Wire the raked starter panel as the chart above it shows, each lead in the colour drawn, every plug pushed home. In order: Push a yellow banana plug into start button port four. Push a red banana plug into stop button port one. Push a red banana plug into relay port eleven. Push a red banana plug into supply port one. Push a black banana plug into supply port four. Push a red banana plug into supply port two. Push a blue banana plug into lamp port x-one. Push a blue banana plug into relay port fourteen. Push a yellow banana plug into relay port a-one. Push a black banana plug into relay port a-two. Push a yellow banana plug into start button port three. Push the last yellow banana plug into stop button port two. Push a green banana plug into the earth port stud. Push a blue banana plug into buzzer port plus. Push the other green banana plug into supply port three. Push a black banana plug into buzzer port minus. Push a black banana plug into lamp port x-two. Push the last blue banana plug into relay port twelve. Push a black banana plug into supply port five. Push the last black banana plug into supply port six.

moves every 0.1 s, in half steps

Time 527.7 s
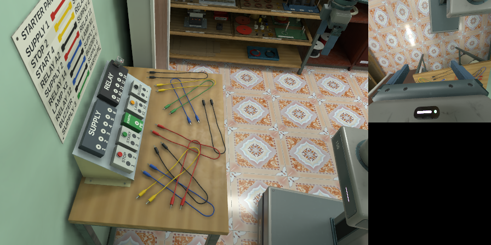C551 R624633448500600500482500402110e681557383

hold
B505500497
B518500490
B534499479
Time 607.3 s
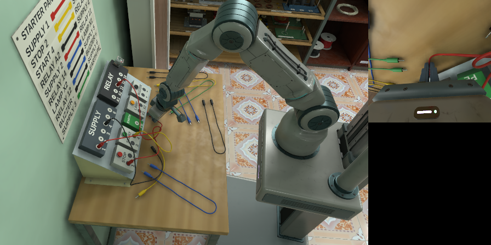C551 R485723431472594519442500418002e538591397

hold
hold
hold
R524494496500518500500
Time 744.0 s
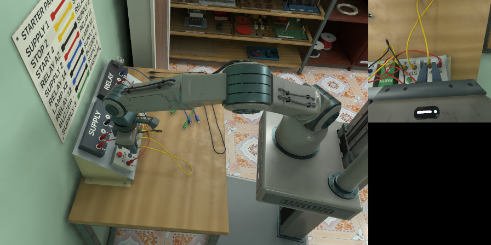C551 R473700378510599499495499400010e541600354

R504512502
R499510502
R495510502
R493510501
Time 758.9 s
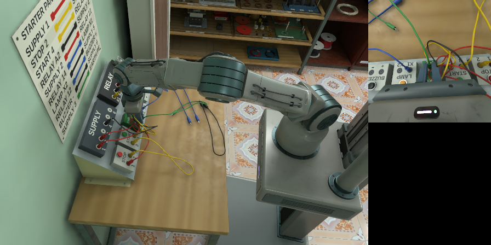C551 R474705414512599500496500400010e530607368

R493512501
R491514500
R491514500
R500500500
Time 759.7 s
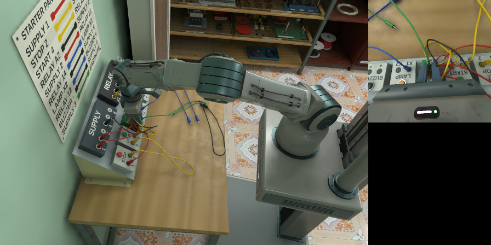C551 R473706414512599499496500400010e530608369

hold
R502500501501500498511
hold
hold
hold
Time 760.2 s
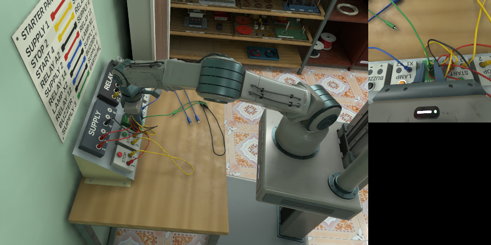C551 R473706415513599500496500400021e530608369

R507502499
R521508499500502500500
R528510498
R519508498
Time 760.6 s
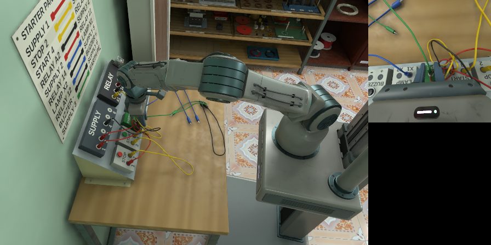C551 R477708415512599500495500400021e531607368

R507502499
hold
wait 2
R497502501
R496506500
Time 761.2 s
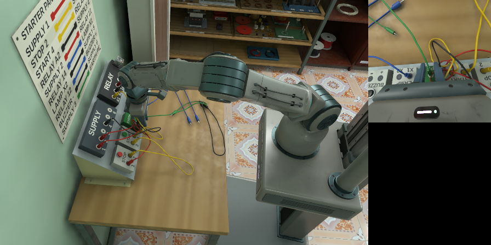C551 R478708414513599500495500400021e531607368

R494508499
R491508500
R491508500
R493510501
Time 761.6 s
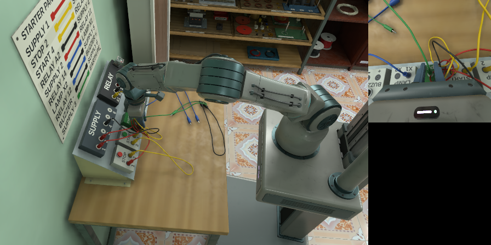C551 R476710414513599500495500400021e530608368

R494510499
R496506500
R502500501
hold
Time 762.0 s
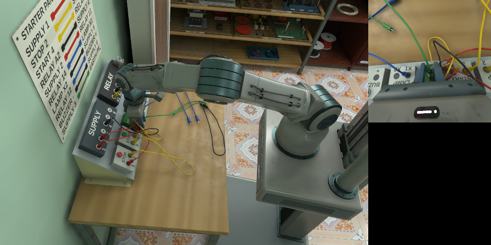C551 R476710414513599499495500400021e529609369

R500500500
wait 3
R498500499
R494498499
R491494500
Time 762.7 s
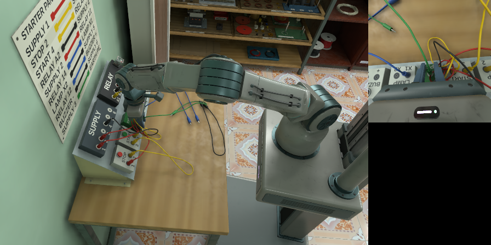C551 R475710414513599500495500400021e529609369

R491492500499502502500
R491492500
R490492502
R488494501
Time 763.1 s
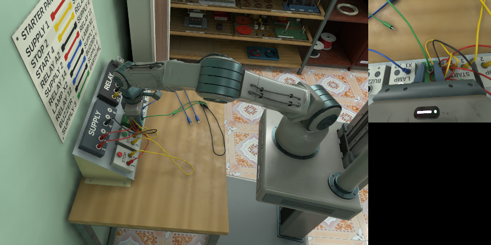C551 R473708414512599499494500400021e529609369

R488494501
R491492500
R491492500
R490492502
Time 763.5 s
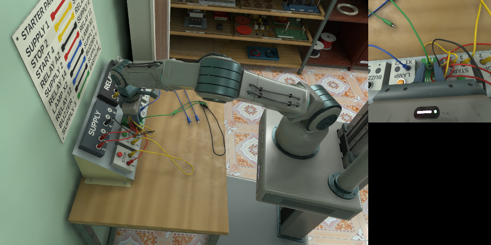C551 R471707414512599499494500400021e529609370

R493496501
hold
hold
R500498500
R504490500500498500500
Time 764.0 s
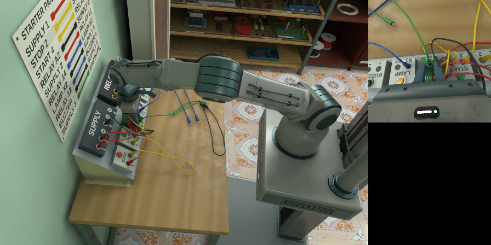C551 R470706415512599499494500400021e529609370

R513484500
R525490499
R531500499
R523504498
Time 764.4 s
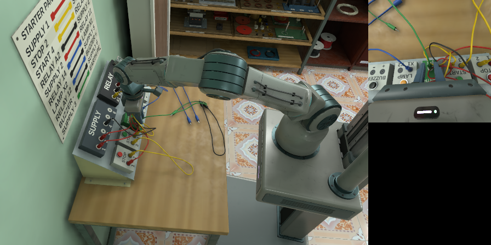C551 R475704415512599499495500400021e531605369

hold
R500500500
hold
hold
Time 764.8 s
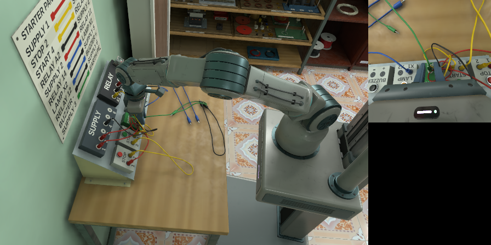C551 R476705414512599499495500400021e532605369

hold
R504514500
R507528499
R503526499
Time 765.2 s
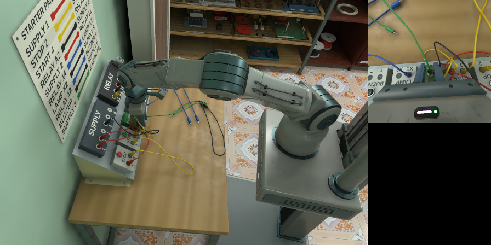C551 R477708414512599499495500400021e531606369

R495518502e491518496
R493510501e492516494
R494506499e496508498
hold
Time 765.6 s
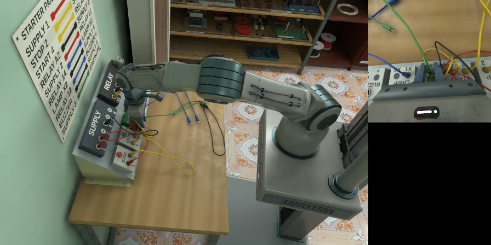C551 R476710414512599499495500400021e530608368

R497498501
R491494500
R487490500
R484488501
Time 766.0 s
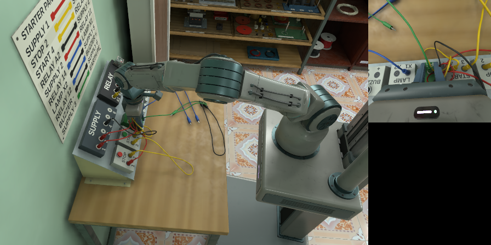C551 R474709414512599499495500400021e529609369

R484486501
R490490502
R496494503
hold
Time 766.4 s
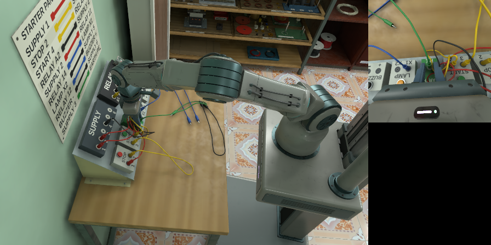C551 R472707415512599499495500400021e529609370

R500498500
hold
hold
R500500500501500498479
hold
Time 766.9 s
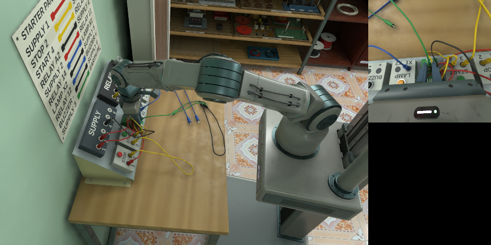C551 R472707414513599500495500400011e529609370

hold
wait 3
R499502502
R495506502
R492510503
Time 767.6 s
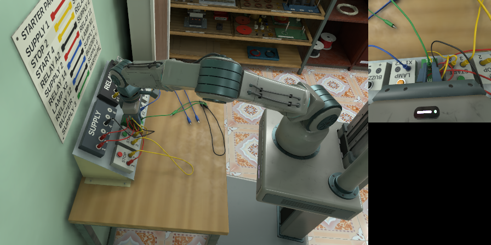C551 R472707414513599499495500400010e529609370

R490514502
R488518503501502503500
R488518503
R488516501
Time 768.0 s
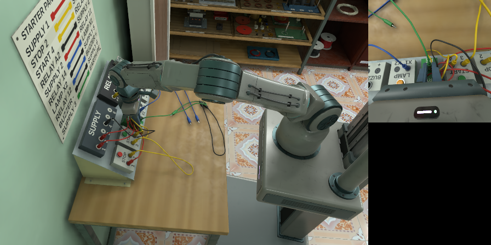C551 R472707414514599499495500400010e528610370

hold
hold
R495508502
R499502502501500503511
R501500503500502500500
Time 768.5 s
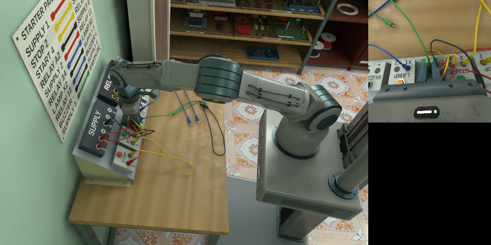C551 R472707414513599499495500400019e529610370

R499500502500502500500
hold
R500496500
R502474501
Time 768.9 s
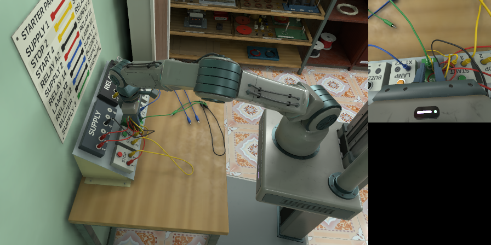C551 R472707415514599499494500400021e529610370

R504444500
R509414500e526458492
R511398501
R513392500500494500500
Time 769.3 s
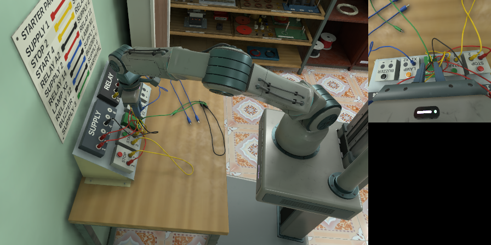C551 R473694415513599499494500400021e534601369

R520400505501484503500
R532436513499464506500
R541472520499446511500e548444505
R550494526498438514500e553442514
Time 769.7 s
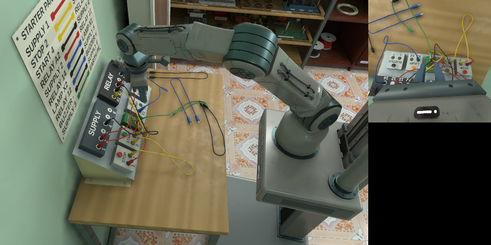C551 R479676417508600502519500402021e544588371

R556500527494436517500e560436531
R562500528491438520500e565434549
R566500529488440521500e565440560
R568504528483440521500e559450571
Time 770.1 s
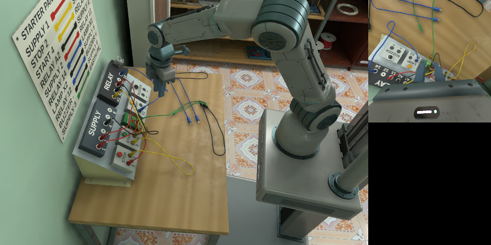C551 R492676423493600495561500421021e558574380

R569508527480440519500e549464574
R569516527476440517500e532478573
R568526524474440517500e510494571
R568540524472440513500e484512570
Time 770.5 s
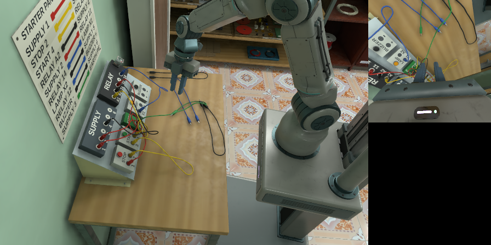C551 R507679429486595473589500455021e565569396

R567552521469442509500e462530575
R564566519465444508500e444548580
R561576516464444505500
R556588513464444501500e435580595
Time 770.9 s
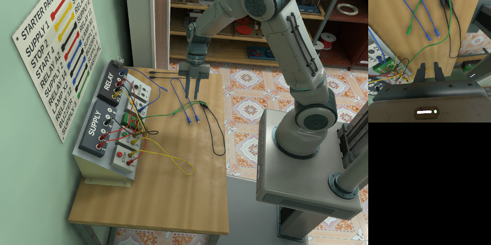C551 R521693433498584446600499496021e554579413

R548592512468448498500e446588603
R535586510473462496500e470580599
R523574507482474496500e488566585
R514558502490484497500e495548557
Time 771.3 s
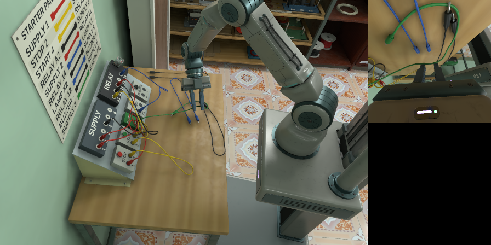C551 R529711435518571432597500526021e546596434

R506542501e495532533
R502524501500498500500
hold
hold
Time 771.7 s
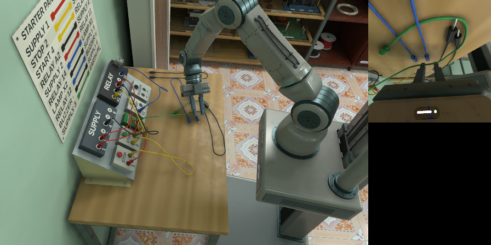C551 R530717435521570432596500529021e545601438

hold
hold
R497480507e517486506
R494462517e530478516
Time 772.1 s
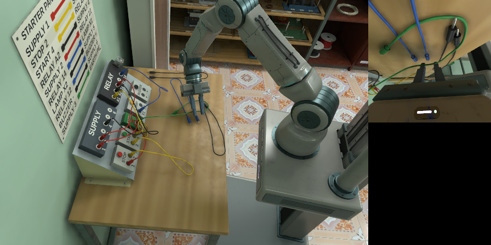C551 R529715436521570432596500529021e547599439

R488468543e533492533
R480490559e527518551
R482524542500498500500e517534552
R489546508e512536545
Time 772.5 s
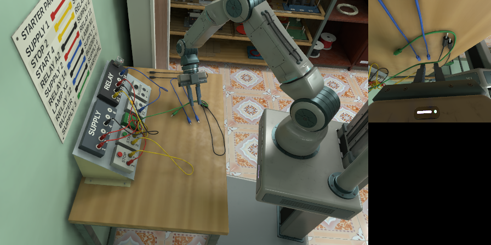C551 R526712445521570432596500529021e552601448

R502536472e518516531
R511512454502500501500e528492520
R514498456e528482511
R511496468e516488503
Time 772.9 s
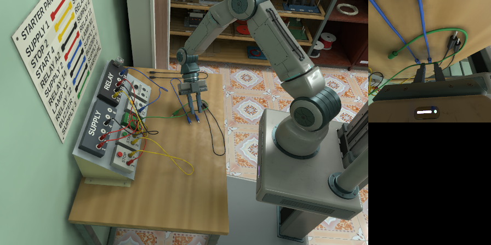C551 R528718438521571433595500530021e557602453

R504498482
hold
hold
hold
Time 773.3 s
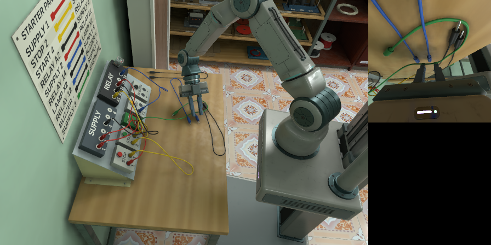C551 R528717435521571433595500530021e558601452

R501474498
R500448500
R496436518
R488442539
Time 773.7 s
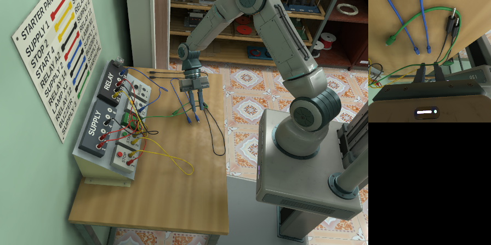C551 R528708437521571433595500530021e561596450

R480478559
R481522564498498499500
R489562537
R502578501
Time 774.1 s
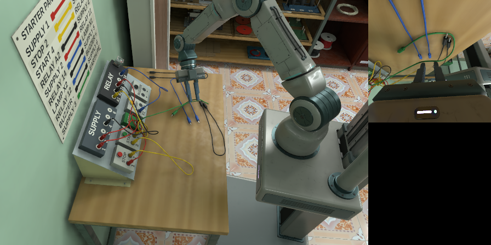C551 R524711448522571433595500531021e559603455

R513554464500500500500
R519520442
R517500446e496476480
R513496460
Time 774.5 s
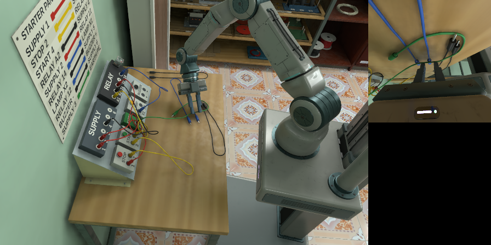C551 R528718438522570432595500531021e558603454

R505498480
hold
R500500500
hold
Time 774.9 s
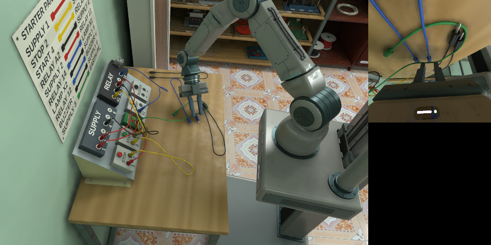C551 R528718436522571433595500531021e558602453

R500496500
R500478500
R500456500
R501436498
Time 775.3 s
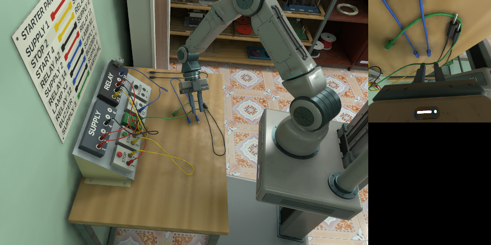C551 R528711436522571433595500531021e559598452

R499424502
R494426517
R490440535
R486464549
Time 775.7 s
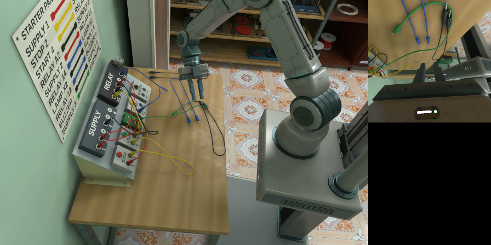C551 R527697441522571433595500531021e564590448

R484484552
R486496544
R491498533
R497498516
